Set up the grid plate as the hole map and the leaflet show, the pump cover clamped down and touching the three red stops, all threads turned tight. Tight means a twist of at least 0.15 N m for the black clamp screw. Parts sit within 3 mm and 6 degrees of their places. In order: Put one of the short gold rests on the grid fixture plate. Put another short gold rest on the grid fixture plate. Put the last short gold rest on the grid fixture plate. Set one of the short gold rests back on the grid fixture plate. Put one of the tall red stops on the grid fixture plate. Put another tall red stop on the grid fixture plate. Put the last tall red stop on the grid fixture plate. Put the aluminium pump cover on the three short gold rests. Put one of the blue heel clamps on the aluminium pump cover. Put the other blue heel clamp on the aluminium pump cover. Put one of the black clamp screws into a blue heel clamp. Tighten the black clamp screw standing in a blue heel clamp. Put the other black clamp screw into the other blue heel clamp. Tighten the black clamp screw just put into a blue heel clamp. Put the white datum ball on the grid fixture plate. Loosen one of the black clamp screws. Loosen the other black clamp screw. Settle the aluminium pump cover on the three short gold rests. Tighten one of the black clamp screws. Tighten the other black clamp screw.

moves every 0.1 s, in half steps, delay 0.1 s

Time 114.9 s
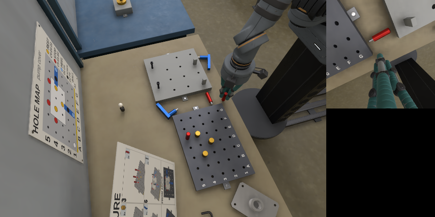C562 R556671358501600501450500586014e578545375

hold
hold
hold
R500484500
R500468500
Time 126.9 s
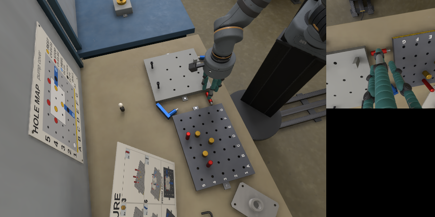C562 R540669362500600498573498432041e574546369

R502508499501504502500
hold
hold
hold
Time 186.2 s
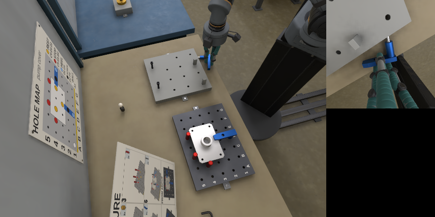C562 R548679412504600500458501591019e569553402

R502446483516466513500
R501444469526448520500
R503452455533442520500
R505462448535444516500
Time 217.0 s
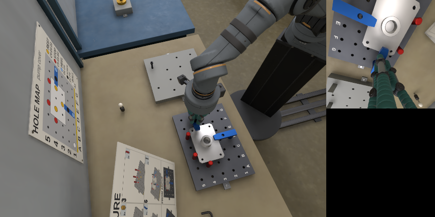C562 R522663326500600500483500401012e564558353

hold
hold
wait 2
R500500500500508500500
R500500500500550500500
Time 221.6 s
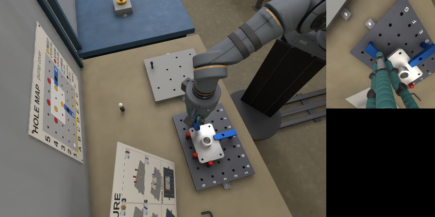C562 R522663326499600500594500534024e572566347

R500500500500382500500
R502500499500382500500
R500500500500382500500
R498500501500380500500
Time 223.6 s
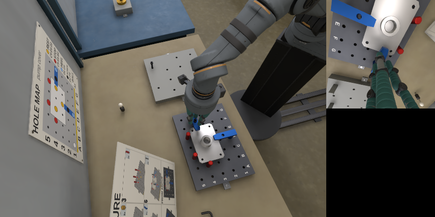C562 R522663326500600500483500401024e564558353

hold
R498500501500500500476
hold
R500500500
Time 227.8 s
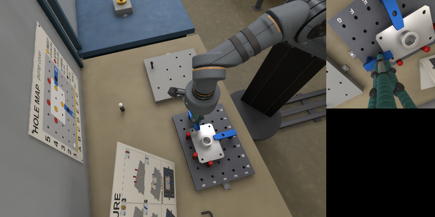C562 R522664326500600501539501408011e574572346

R500500500500504500500
hold
hold
R500498500500500500512
R500498500500492500500
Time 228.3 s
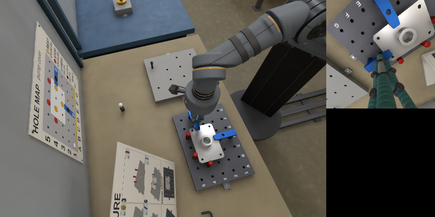C562 R522664326500600501534500406011e574572346

R500496500500450500500
R500498500500406500500
R498498501500386500500
R500500500500382500500
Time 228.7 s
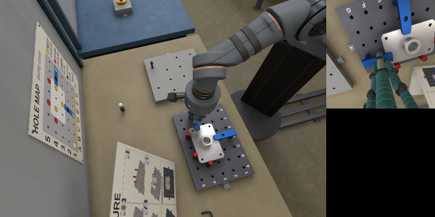C562 R522663326500600501573500431024e573570347

R500500500500380500500
R500500500500382500500
R500498500498382501500
R500500500500382500500
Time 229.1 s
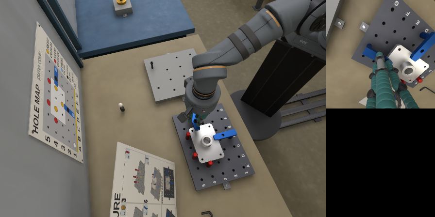C562 R522663326500600500599500513024e572567347

R500500500500382500500
R500500500500382500500
R501500502500382500500
R500500500500382500500e495494504
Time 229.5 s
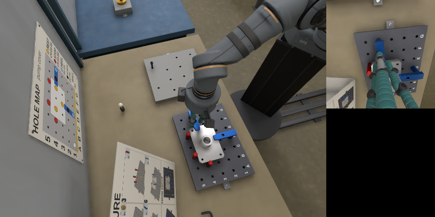C562 R522663326499600500553500585024e571564348

R500500500500382500500
R500500500500380500500
R500500500500380500500
R500500500502382499500
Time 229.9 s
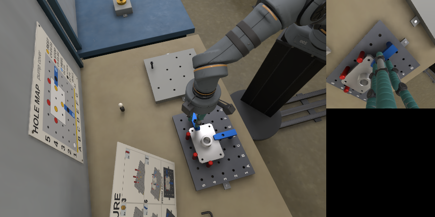C562 R522663326499600500467500594024e569562349

R500500500500382500500
R500500500500382500500
R500500500500382500500
R500500500500382500500
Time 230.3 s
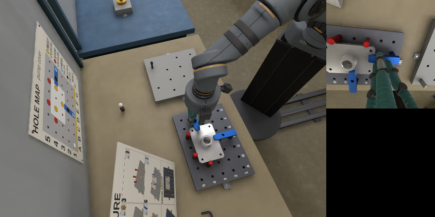C562 R522663326500600500406500534024e567560350

R500500500500382500500
R500500500502382499500
R500500500500382500500
R500502500500382500500
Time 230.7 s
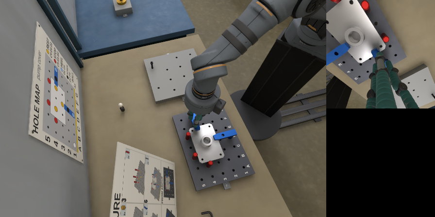C562 R522663326500600500414500449024e565559351

R500502500500382500500
R500502500500390500500
R498502501500432500500
R498500501500476500500
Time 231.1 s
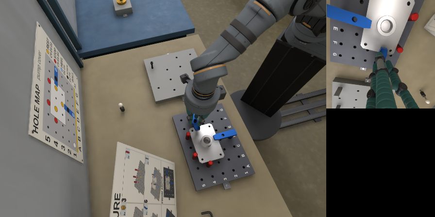C562 R522664326500600500478500402024e564559353

R500500500500496500500
hold
R500500500500500500476
R500500500
hold
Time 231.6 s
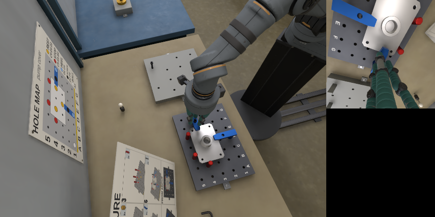C562 R522664326500600500483501401023e564559353

hold
hold
hold
hold
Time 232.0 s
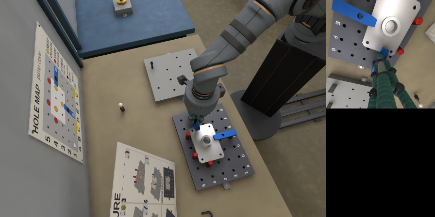C562 R522664326500600500483500401012e564559353

hold
hold
hold
hold
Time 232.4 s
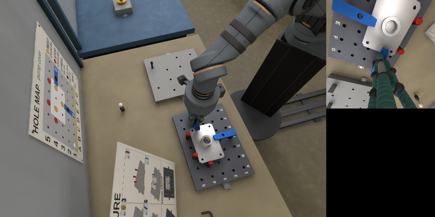C562 R522664326500600500483500401012e564559353

hold
R500500500500508500500
R500500500500550500500
R500500500500594500500e510504490
R500500500500614500500
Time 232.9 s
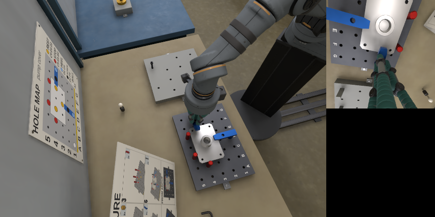C562 R522664326500600500459500409012e564559353

R500500500500618500500
R500500500500618500500
R500500500500618500500
R500500500500618500500
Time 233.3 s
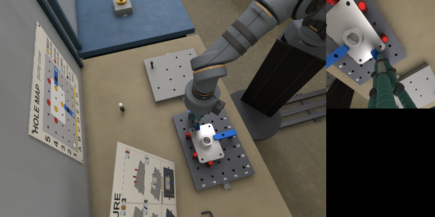C562 R522664326500600500404500473012e566560351

R500500500500618500500
R500500500500618500500
R500500500500620500500
R500500500499620498500
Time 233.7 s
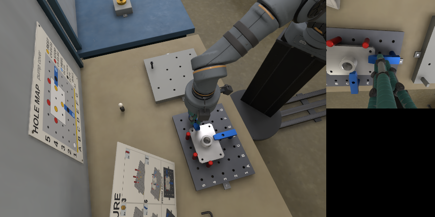C562 R522664326500600500418500558012e567561350

R500500500497618500500
R500500500500618500500
R500500500500618500500
R500500500500618500500
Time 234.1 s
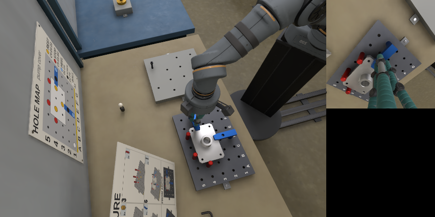C562 R522664326500600500494500600012e569562349

R500500500500618500500e512516493
R500500500500618500500
R500500500500618500500
R500500500500618500500
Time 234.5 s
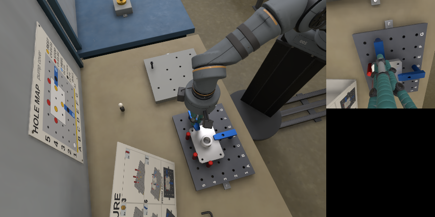C562 R522664326500600500573500568012e571565348

R500500500500618500500
R500500500500618500500
R500500500500618500500
R500500500500618500500
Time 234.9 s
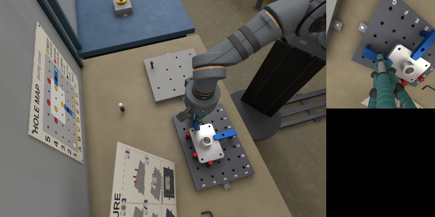C562 R522664326500600500599500487012e572568347

R500500500500618500500
R500500500500618500500
R500500500500612500500
R500500500500570500500
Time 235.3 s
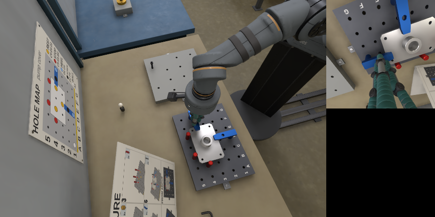C562 R522664326500600500553500415012e573570347

R500500500500524500500
R500500500500504500500
hold
hold
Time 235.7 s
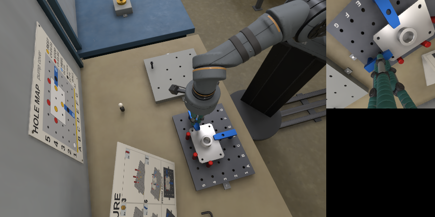C562 R522664326500600501534501406012e574571346

R500500500500500500512
R500498500500492500500
R500496500500454500500
R500498500500412500500
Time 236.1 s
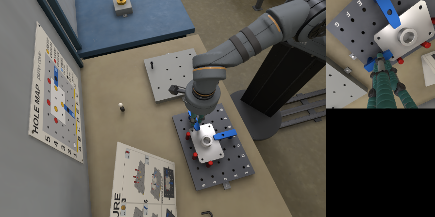C562 R522664326500600501540501408020e574571346

R500500500500394500500
R498500501500390500500e497492502
R500498500500390500500
R500500500500390500500
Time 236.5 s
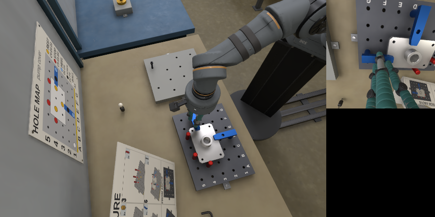C562 R522664326500600500593500463024e573569347

R500500500500390500500
R500500500500390500500
R500500500500390500500
R500500500500390500500
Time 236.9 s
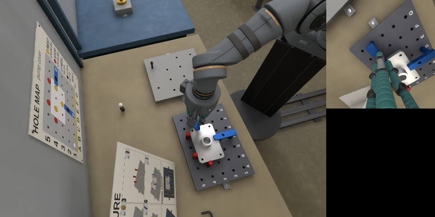C562 R522664326500600500590500543024e572566347

R500498500500390500500
R500500500500390500500
R500500500500390500500
R500500500500390500500
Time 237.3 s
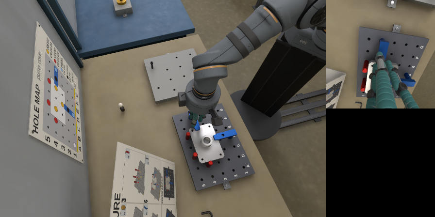C562 R522664326499600500529500596024e570563348

R500500500500392500500
R500500500500392500500
R500500500500390500500
R500500500502390499500
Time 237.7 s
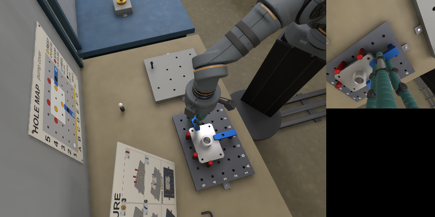C562 R522663326499600500450500587024e569561349

R500500500502390499500
R500500500500390500500e494500502
R500500500499390498500
R500500500500390500500
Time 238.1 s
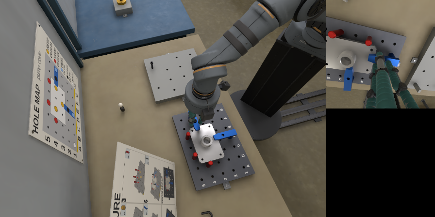C562 R522664326500600500402500522024e567560350

R500502500500390500500
R500504500500398500500
R500502500500436500500
R500500500
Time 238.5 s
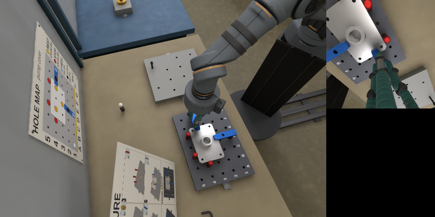C562 R522664326500600500414500449024e565559351

hold
R500500500500500500500
hold
hold
R500500500500502500476
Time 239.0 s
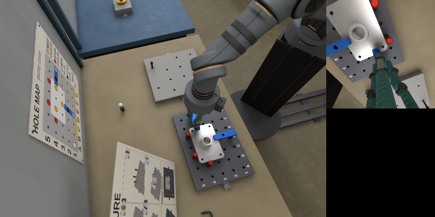C562 R522664326500600500416500445024e565559351

hold
R500500500500500500500
hold
hold
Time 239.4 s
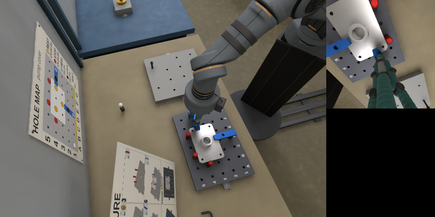C562 R522664326500600500416500446012e565559351

hold
hold
hold
hold
